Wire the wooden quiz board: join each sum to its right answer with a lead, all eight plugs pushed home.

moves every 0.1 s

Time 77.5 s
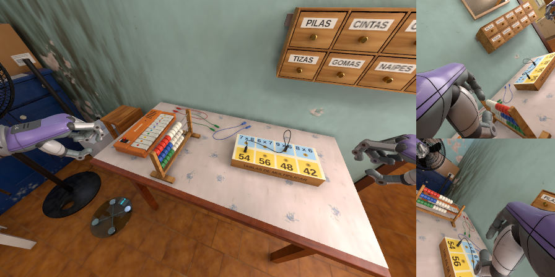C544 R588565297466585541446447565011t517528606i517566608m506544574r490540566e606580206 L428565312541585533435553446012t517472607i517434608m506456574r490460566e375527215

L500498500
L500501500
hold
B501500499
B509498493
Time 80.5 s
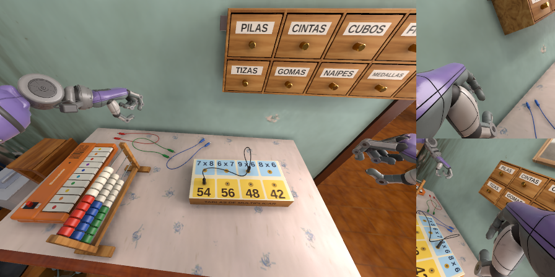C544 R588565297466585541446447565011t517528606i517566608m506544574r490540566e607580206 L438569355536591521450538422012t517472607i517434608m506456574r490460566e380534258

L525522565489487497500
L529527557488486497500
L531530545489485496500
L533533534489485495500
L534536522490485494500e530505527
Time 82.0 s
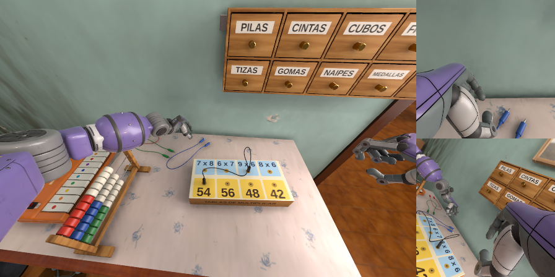C544 R588565297466585541446447565011t517528606i517566608m506544574r490540566e607580206 L481614379557582508514500401012t517472607i517434608m506456574r490460566e415552293

hold
L500500500
hold
L507508501
L520521505
L526529506e531515509
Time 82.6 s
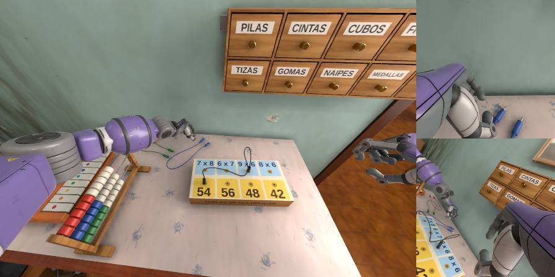C544 R588565297466585541446447565011t517528606i517566608m506544574r490540566e607580206 L486620380557582508514500401012t517472607i517434608m506456574r490460566e419555294

L523526505
L514520504
L509517503
L505514502
L503511501
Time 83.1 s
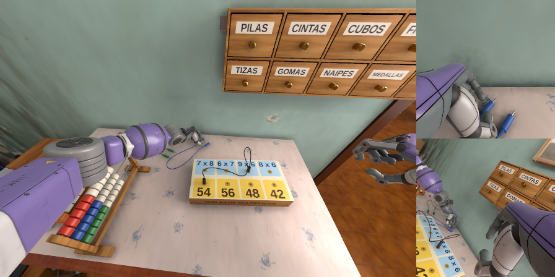C544 R588565297466585541446447565011t517528606i517566608m506544574r490540566e607580206 L492629382557582508514500401012t517472607i517434608m506456574r490460566e430561296

L502509500
L501507500
L500506501
L500504501
L500503500
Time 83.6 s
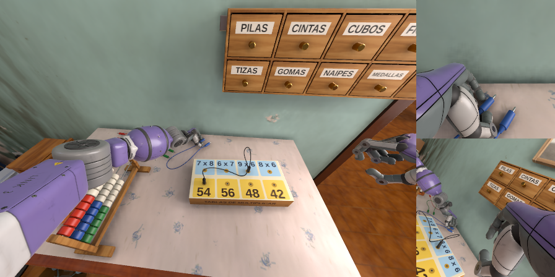C544 R588565297466585541446447565011t517528606i517566608m506544574r490540566e606580206 L493633382557582509514500401012t517472607i517434608m506456574r490460566e433562296

hold
hold
Lt500496500i501505500
hold
Lt500496500i501505500
Lt500497500i500505500
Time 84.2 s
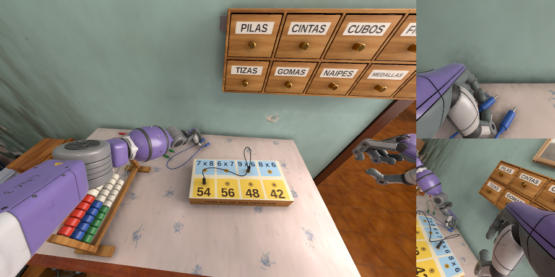C544 R588565297466585541446447565011t517528606i517566608m506544574r490540566e606580206 L493633382556582509514501401006t518469607i518439608m506456574r490460566e433563296

Li500505500
Lt500498500i500505500
Lt500498498i501504498m500500499
Lt501488493i502512492m500500497r500499498
Lt503479487i505518486r500500497
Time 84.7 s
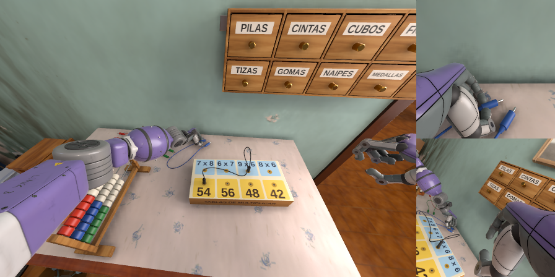C544 R588565297466585541446447565011t517528606i517566608m506544574r490540566e606580206 L493633382556582509514501401001t517466606i519444607m506456573r490460565e433563296

Lt503479486i504519485m500500497
L500500499t503477486i505522484m500500497r500500497
L500497499m500500497r500500497
L500492500m500500497r500500497
L500487500t503481489i504519487m500500497r500500497
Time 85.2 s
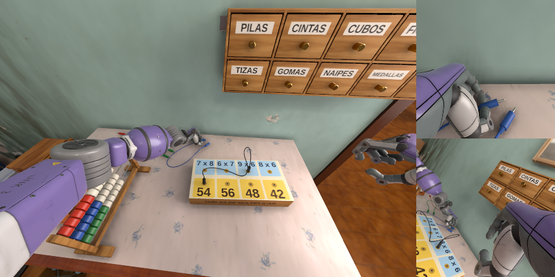C544 R588565297466585541446447565011t517528606i517566608m506544574r490540566e606580206 L493631382556582508514500401000t517464606i519444608m506456568r490460561e432562296

R496499506500501498500 L498481499t503485492i503515490m500500497
R487498516500503496500 L493477497t502490495i502511493m500500497r500499497
R479498528500506493500 L488472496m500500497
R473500539500507491500 L484468496t503489494i502512492m500500497r500499498e474480497
R468502547500507491500 L481464495t503490494i500511492m500499498r500499498e472476496
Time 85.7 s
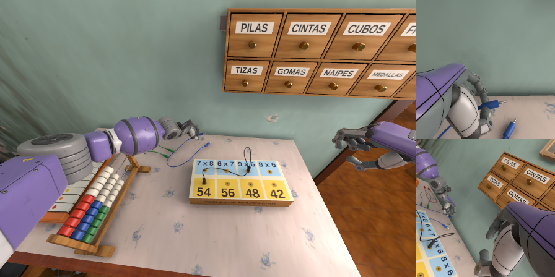C544 R581565308477588542446452569011t517528606i517566608m506544574r490540566e611575212 L488618381557582509515501401000t517465606i521444608m507456564r490459557e422556295

R466505550500507491500e517476543 L480464494t503488494i501512492e473477494
R464508551500507490500e506487554 L480465494t502485492i503515490r500498499e474479492
R461512553500508489500e489504565 L477466493t502488494i503512492e474480491
R458515554500508489500e471517570 L476469493t502487493i503513491e475481489
R453518554500507489500e457522570 L474470492t502489494i503512492e476482487
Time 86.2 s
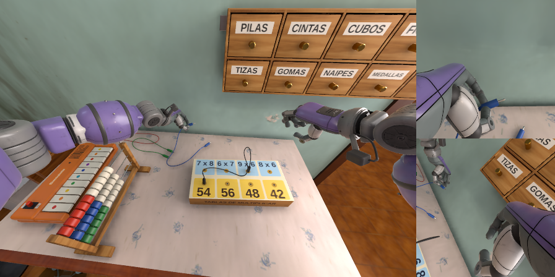C544 R563570335499591542448464577011t517528606i517566608m506544574r490540566e611571241 L477600377557582509515501401000t518465606i519444608m506455563r490457555e408545291

R448523554500507488500 L472471492t502486492i503514490e476483485
R445528551500508486500 L471477491t502487493i503513491e477486483
R446531545500508486500 L471483491t502489494i503512492e480489484
R445535539500507486500 L471489492t501490495i502511493
R445539534499506487500 L471494492
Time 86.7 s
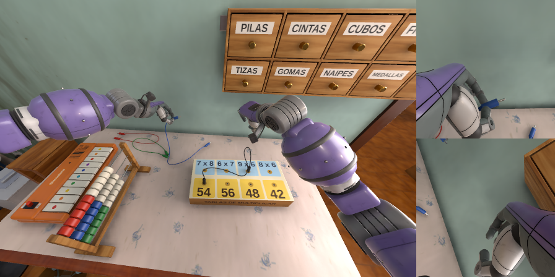C544 R537585360525589539451476584011t517528606i517566608m506544574r490540566e582579270 L462589373557582509514500401000t518465606i519444608m506455563r490456555e397538282

R446541529499506487500 L472499492
R449542523499506487500 L474504492t502490495i499511492
R451543517499505487500 L476509493
R455542512498504488500 L477512493
R457543509498504489500e449488512 L478515493
